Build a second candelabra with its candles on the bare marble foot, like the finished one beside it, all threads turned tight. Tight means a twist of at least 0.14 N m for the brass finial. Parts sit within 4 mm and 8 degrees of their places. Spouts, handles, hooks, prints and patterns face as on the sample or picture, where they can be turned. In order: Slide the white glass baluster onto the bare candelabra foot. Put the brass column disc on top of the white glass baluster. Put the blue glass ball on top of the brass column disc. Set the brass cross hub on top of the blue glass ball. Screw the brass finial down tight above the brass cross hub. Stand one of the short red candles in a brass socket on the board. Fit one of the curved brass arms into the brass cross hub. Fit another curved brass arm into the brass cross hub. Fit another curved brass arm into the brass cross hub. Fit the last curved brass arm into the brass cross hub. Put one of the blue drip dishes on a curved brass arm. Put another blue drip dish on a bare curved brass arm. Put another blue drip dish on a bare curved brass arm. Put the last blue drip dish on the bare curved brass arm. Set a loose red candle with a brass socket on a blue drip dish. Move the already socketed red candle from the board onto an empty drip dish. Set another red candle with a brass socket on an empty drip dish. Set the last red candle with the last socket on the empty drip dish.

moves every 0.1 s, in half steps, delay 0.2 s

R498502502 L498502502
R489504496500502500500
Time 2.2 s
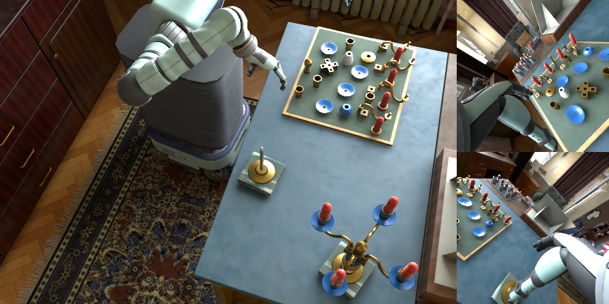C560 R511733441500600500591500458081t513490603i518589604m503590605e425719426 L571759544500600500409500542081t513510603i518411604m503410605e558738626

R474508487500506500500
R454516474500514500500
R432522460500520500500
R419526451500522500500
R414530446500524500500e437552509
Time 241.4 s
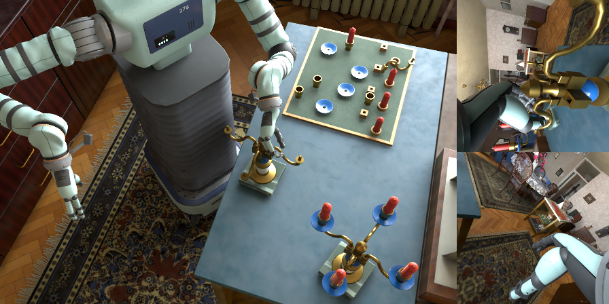C560 R389752364500600499517499401081t512492604i517586605m504587605e323711430 L518761404547580463540518590021t512477604i518445605m504444605e526772496

L558470563503494505500
L575494572505494505500
L576512574507492505500e529506554
L576522574508492503500e524508561
L575526572506492503500e524508569
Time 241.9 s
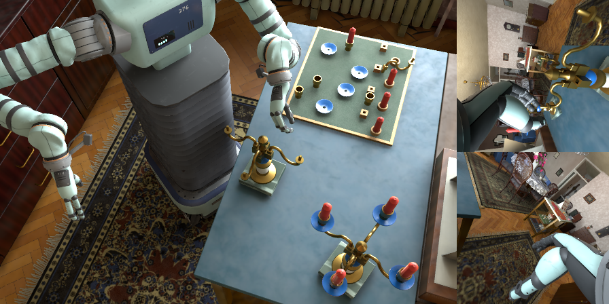C560 R389752364500600500517499401081t512492604i517586605m504587605e323711429 L530751419546582467536517592021t512477604i518445605m504444605e533772504

L575528572505492505500e522504573
L575530572507492505500e518502572
L575530572505492505500e512498569
L575532570505492505500e509498566
L573530570505492505500e507496562
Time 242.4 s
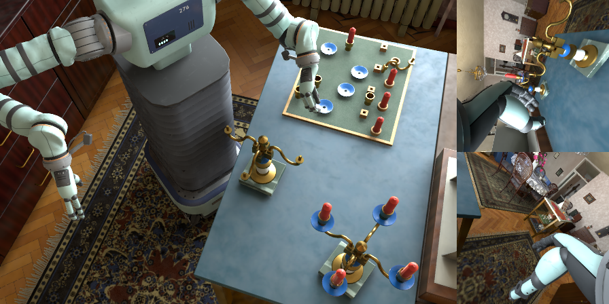C560 R389752364500600500517499401081t512492604i517586605m504587605e323711430 L550758439544586474529514595021t512477604i518445605m504444605e537774525

L573530572505494505500e504494560
L573530572505494505500e503492553
L573528570505492505500e504490549
L573530570505492505500e503488543
L573530572505492505500e504488537
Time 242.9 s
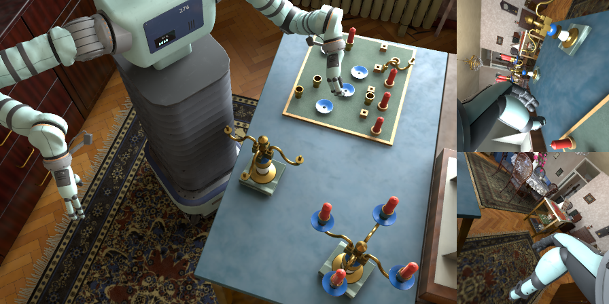C560 R389752364500600499517499401081t512492604i517586605m504587605e323711429 L571765458541589481522511597021t512477604i518445605m504444605e536774541

L573530572506492503500e504488533
L571528569505492505500e507486528
L573528570505492505500e510484522
L573530572505492505500e513482519
L573530572505492505500e516482515
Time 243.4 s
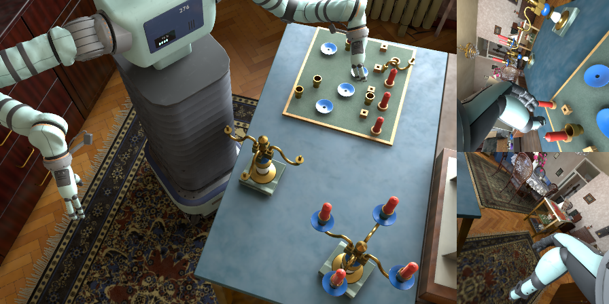C560 R389752365500600499517499401081t512492604i517586605m504587605e323711429 L591773477537592487515507599021t512477604i518445605m504444605e537771550

L571530569505492505500e519480509
L571530567505492505500e522478504
L571532567505492505500e525476498
L568536563506492503500
L563536556504492503500
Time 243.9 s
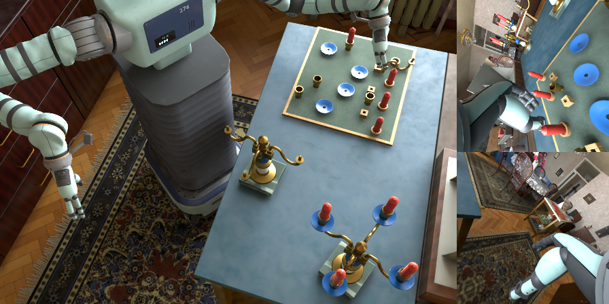C560 R389752365500600499517499401081t512492604i517586605m504587605e323711429 L611781497532595494508504600021t512477604i518445605m504444605e541766552

L546534540504494503500
L529528521
L513516508
L502506502
hold
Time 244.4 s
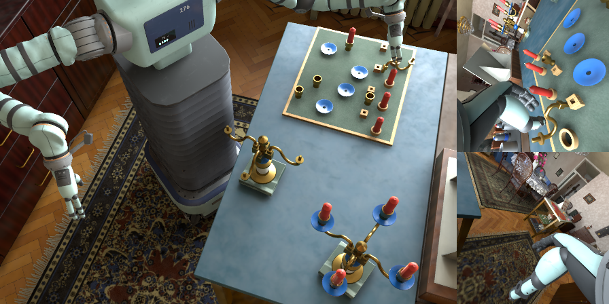C560 R389752365500600499517499401081t512492604i517586605m504587605e323711429 L624790508529596497503502600021t512477604i518445605m504444605e546762549

hold
hold
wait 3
L498500500
hold
L500502500
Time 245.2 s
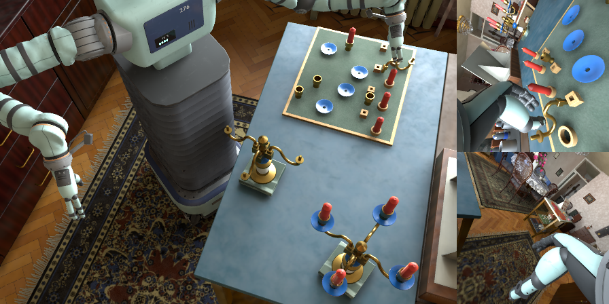C560 R389752365500600499517499401081t512492604i517586605m504587605e323711429 L624790508530596498503502600021t512477604i518445605m504444605e546762549

hold
L502508500
L506520501
L510532502500498500500
L512540500
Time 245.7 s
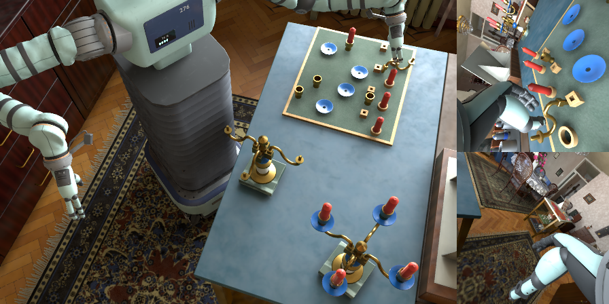C560 R389752365500600499517499401081t512492604i517586605m504587605e323711429 L624791507530596497503502600021t512477604i518445605m504444605e546762548

L510538500
L508530501
L504518501
L500508500
hold
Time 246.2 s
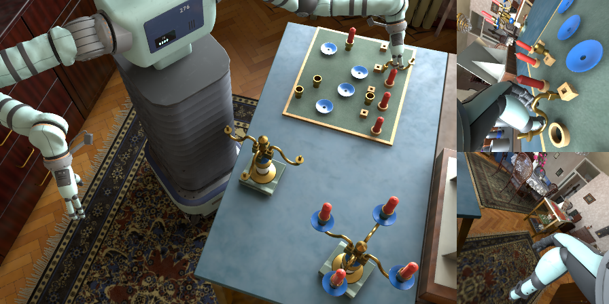C560 R389752365500600499517499401081t512492604i517586605m504587605e323711429 L627800507529596498502502600021t512477604i518445605m504444605e547762545

hold
hold
Lt500495500i500504500m500505500
hold
Lt500495500i500504500m500506500
Lt500495500i500504500m500506500
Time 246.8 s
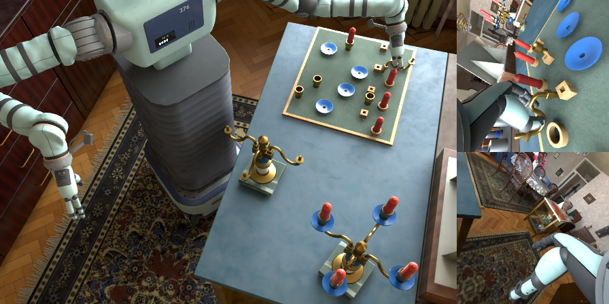C560 R389752365500600499517499401081t512492604i517586605m504587605e323711429 L627801507529596498502502600015t512474604i518447605m504448606e547763545

Lt500496500i500504500m500506500
Lt500496500i500504500m500506500
Lt500495500i500505500m500506499
Lt500499500i500501500m500501500
Lt501495498i500503499m500500499
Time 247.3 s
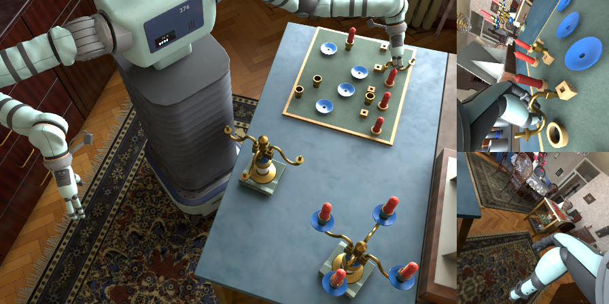C560 R389752365500600499517499401081t512492604i517586605m504587605e323711429 L627801507529596498502502600003t512470605i518452606m503456606e547763545

hold
Lt501493498i500505498m500503499
hold
hold
Li499506499
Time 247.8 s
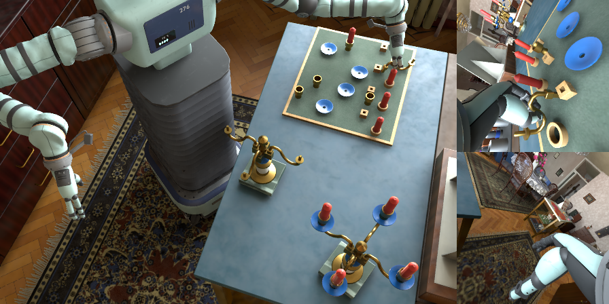C560 R389752365500600499517499401081t512492604i517586605m504587605e323711429 L627801507529596498502502600000t513468604i518452605m503458605e547763545

L500494502
L500480502i499506498
L500466500
L500452500
L500448502
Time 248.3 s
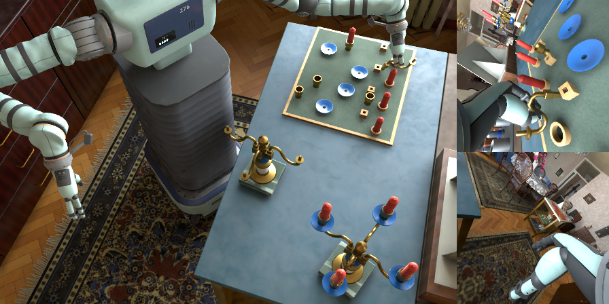C560 R389752365500600499517499401081t512492604i517586605m504587605e323711429 L628796507529596498502502600000t512468604i518452606m503459604e547762546

L498458502e508488503
L498474502
L500488500
hold
hold
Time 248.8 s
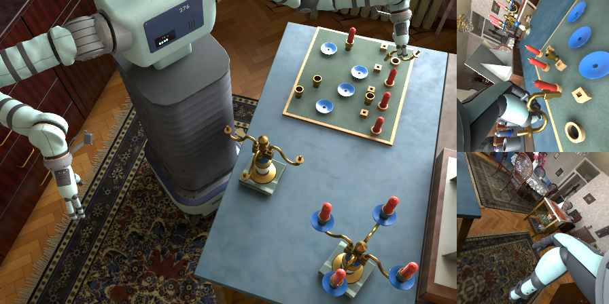C560 R389752365500600499517499401081t512492604i517586605m504587605e323711429 L628787507529596498502502600000t512468604i518452606m503459604e549759547

hold
R498498502 L498496502
R498484502e500488500 L498482502e503470519
R498468502e498470500 L498466502e503444527
R497456504e498454500 L497454504e504432523
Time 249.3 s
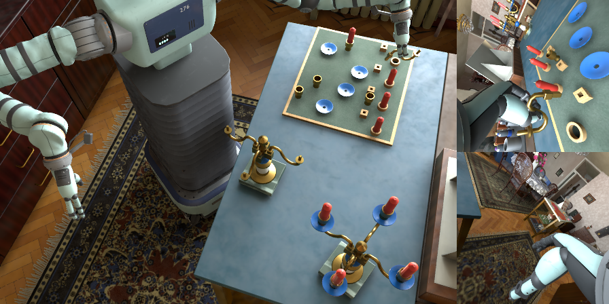C560 R389751364500600499517499401081t512492604i517586605m504587605e323710429 L628785507529596498502502600000t512468604i518452606m503459604e549757549

R497450504e498450500 L497448504e504432521
R498454502e500452498 L498452502e504438515
R498460500e500452500 L500460500e503444509
R500466498e500454500 L500466500e501448506
R500466500e500454500 L498466500e501450506
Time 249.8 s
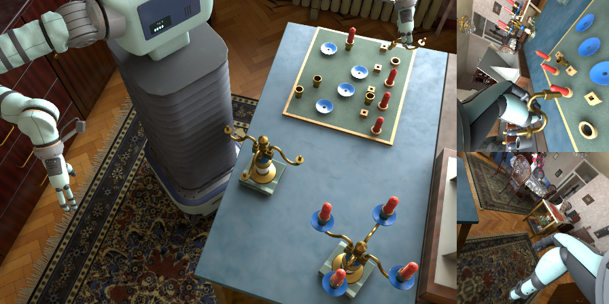C560 R389737365500600499517499401081t512492604i517586605m504587605e322698429 L628772507530596498502502600000t512468604i518452606m503459604e550740553

R498466502e500454500 L498464502e501450506
R498470502e500456500 L498468502e501450506
R498482500e500460498 L498480502e499454504
Le502472502
hold
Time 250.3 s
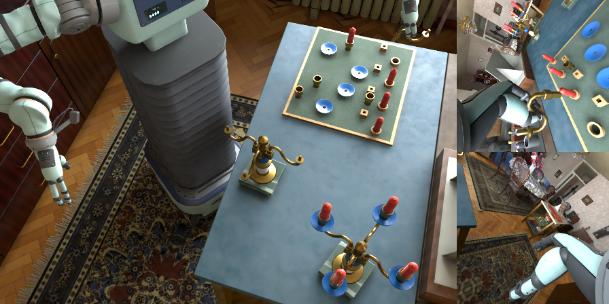C560 R389728365500600499517499401081t512492604i517586605m504587605e322686429 L628763507529596498502502600000t512468604i518452606m503459604e550727554

R500504500
hold
hold
L483498491500496498500
L465496478500492498500
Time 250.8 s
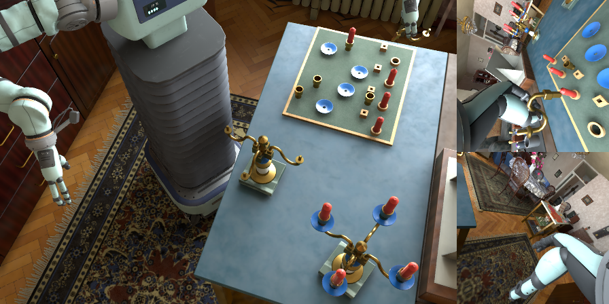C560 R389729364500600499517499401081t512492604i517586605m504587605e323686429 L628763507529596498502502600000t512468604i518452606m503459604e550727555

L442494459501488496500
L424492446499484494500
L413492438499480494500
L410492434499480494500e471528513
L408492433501480494500t502494498e476530496
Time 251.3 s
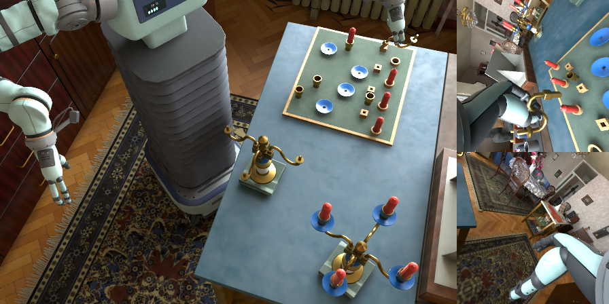C560 R389728365500600499517499401081t512492604i517586605m504587605e323685429 L611762495534594503489501599000t512468604i518452606m503459604e542733563

L410492434501480494500e482530485
L410492434501480496500e487530471
L410494434501480496500e487532457
L412492434501478494500e486534443
L412494434501478494500e484538428
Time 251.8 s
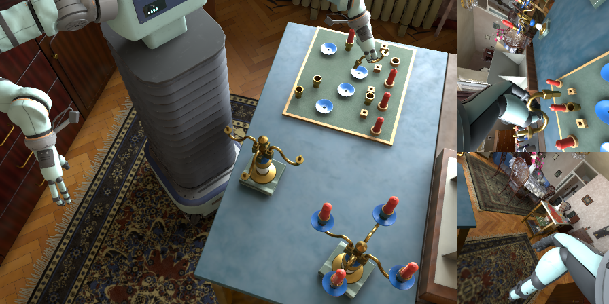C560 R389728364500600499517499401081t512492604i517586605m504587605e323686429 L586759477538592512470500595000t513468604i518452606m503459604e536743557

L410494434501480496500e478538415
L410494434503480496500
L412492434503478494500
L412492434503478494500
L412494434503480494500
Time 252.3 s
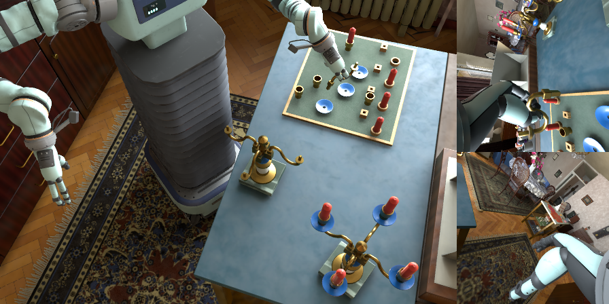C560 R389729364500600499517499401081t512492604i517586605m504587605e323686429 L562757459540589522451501587000t513468604i518452606m503459604e527754534

L412494436503480494500
L412494436505480497500
L412494436505480497500e422492403
L412496436505480495500e432482411
L414498436503480494500e443472417
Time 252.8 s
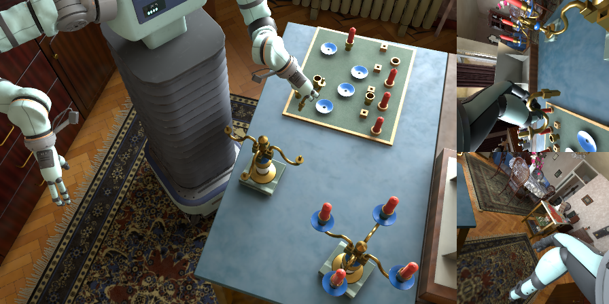C560 R389729364500600499517499401081t512492604i517586605m504587605e323686429 L537755440538586533434500575000t513468604i518452606m503459604e507757506

L415502439503480496500e451466422
L423506444502482498500e455462431
L444514460502488498500e470472452
L467520478500494498500e486482473
L487516492500496500500e496492487
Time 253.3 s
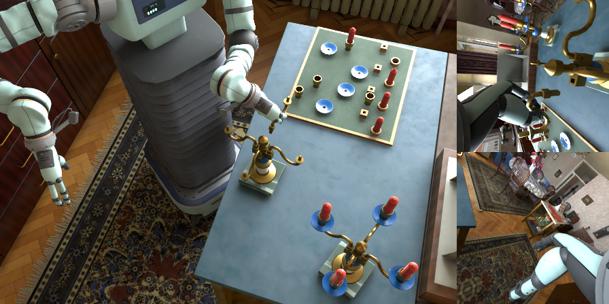C560 R389729364500600499517499401081t512492604i517586605m504587605e323686429 L516756424535583543422501563000t513468604i518452606m503459604e495749488

hold
hold
hold
hold
hold
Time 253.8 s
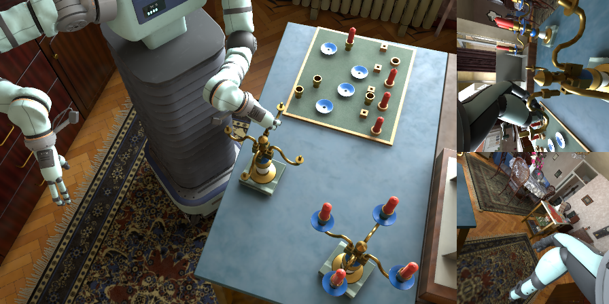C560 R389729364500600499517499401081t512492604i517586605m504587605e323686429 L514758423535583544421501562000t513468604i518452606m503459604e494748486

L499500504
hold
hold
L500506500499500494500
L498510498498498487500
L498510498496498485500e509494495
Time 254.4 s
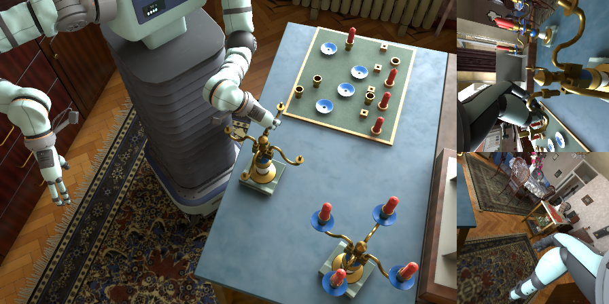C560 R389729364500600499517499401081t512492604i517586605m504587605e323686429 L514758423536582543421502562000t513468604i518452606m503459604e494748487

L498510498498498487500e511492494
L498506498499498492500t501495499i500506498
hold
hold
hold
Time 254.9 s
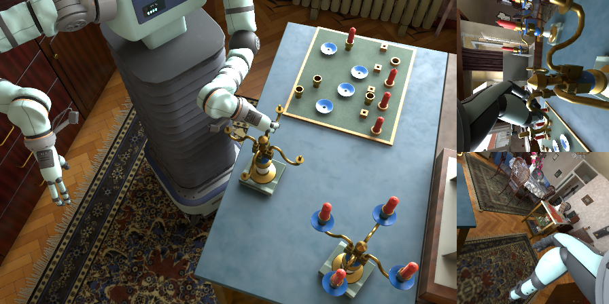C560 R389729364500600499517499401081t512492604i517586605m504587605e323686429 L514760421543579543421511560000t513468605i518452606m503459604e496747486

L501502504
hold
L502504502
L502504502e509496495
L502506502e511494496
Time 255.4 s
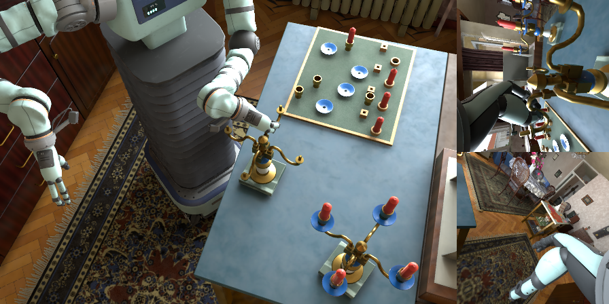C560 R389729364500600499517499401081t512492604i517586605m504587605e323686429 L514760422543579543421510560000t513468605i518452606m503459604e497747486

L500508502e507496497
L500508502e505496497
L502508502e505498497
Le502498498
hold
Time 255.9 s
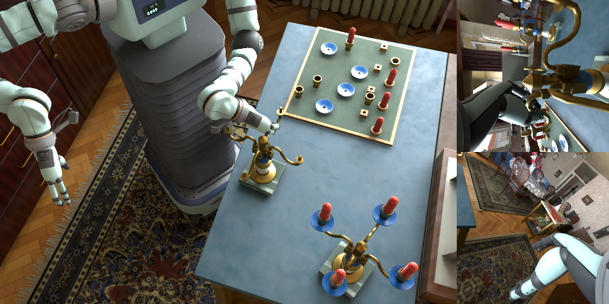C560 R389729364500600499517499401081t512492604i517586605m504587605e323686429 L514762422543579543421510560000t513468605i518452606m503459604e499747486

hold
hold
hold
hold
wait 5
L499494504
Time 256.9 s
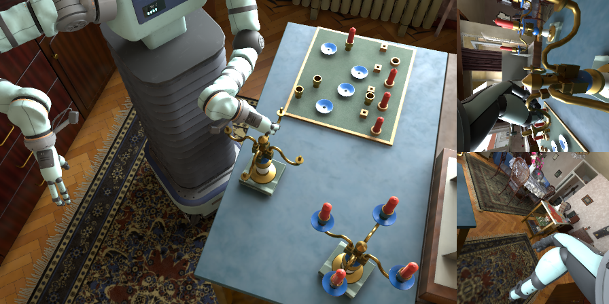C560 R389729364500600499517499401081t512492604i517586605m504587605e323686429 L514762422543579543421510560000t513468605i518452606m503459604e500747486

L499486504
hold
L502498502
hold
hold
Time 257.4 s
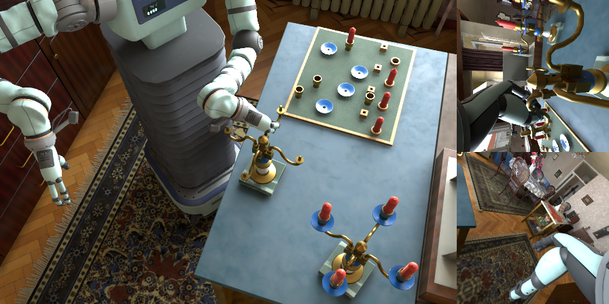C560 R389729364500600499517499401081t512492604i517586605m504587605e323686429 L514760422543579543421510560000t513468605i518452606m503459604e499747486

L500500500e503494494
L498502500e505492493
Le503494494
L500504502
L500506502
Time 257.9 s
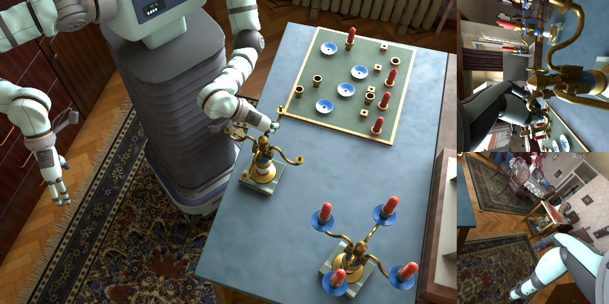C560 R389729364500600499517499401081t512492604i517586605m504587605e323686429 L514760421543579543421510560000t513468605i518452606m503459604e500746485

L500508502
L501508504
L501508504
L500506502
hold
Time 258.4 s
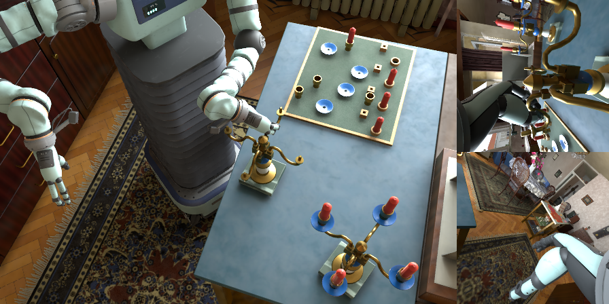C560 R389729364500600499517499401081t512492604i517586605m504587605e323686429 L514762421543579543421510560000t513468605i518452606m503459604e501746485

hold
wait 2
L502494502
L501488504
L501490504
hold
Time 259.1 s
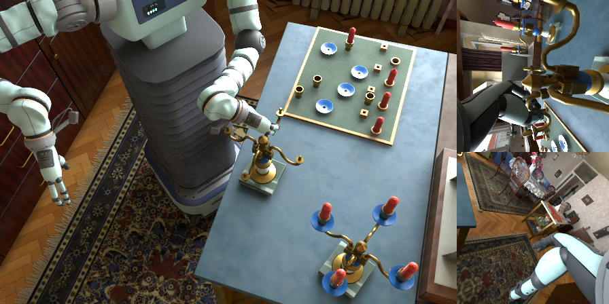C560 R389729364500600499517499401081t512492604i517586605m504587605e323686429 L514761421543579543421510560000t513468605i518452606m503459604e500746485

hold
hold
L504502503
L505504505
L505504505
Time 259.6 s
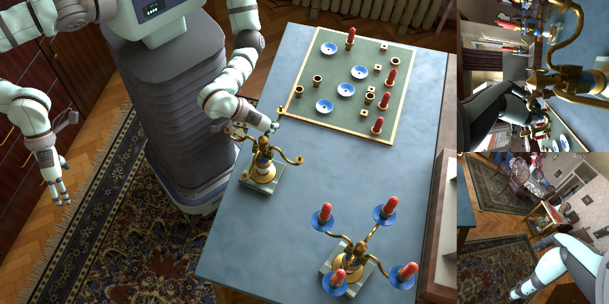C560 R389729364500600500517499401081t512492604i517586605m504587605e323686429 L514760422543579543421510560000t513468605i518452606m503459604e500746485

L504506503
L502506502
L500506502
L500508502e507496497
L502508502e509496495
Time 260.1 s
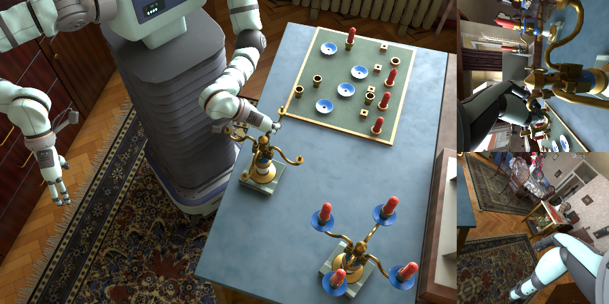C560 R389729364500600499517499401081t512492604i517586605m504587605e323686429 L515761422543579543421510560000t513468605i518452606m503459604e501746486

L502506502e503498496
Le498498498
hold
hold
L496502499507492495500
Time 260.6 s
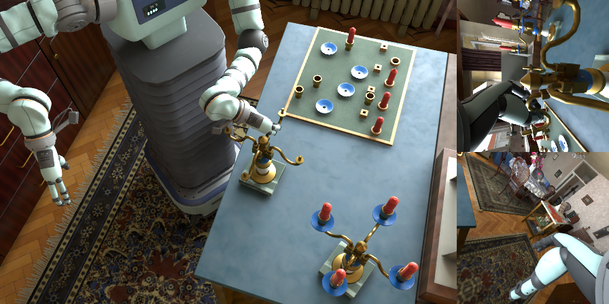C560 R389729364500600499517499401081t512492604i517586605m504587605e323686429 L515763422543579543421510560000t513469605i518452606m503459604e503746486

L492506497512486492500
L494512499499488504500
L498516502483492515500
L503510505486496512500
L503504505
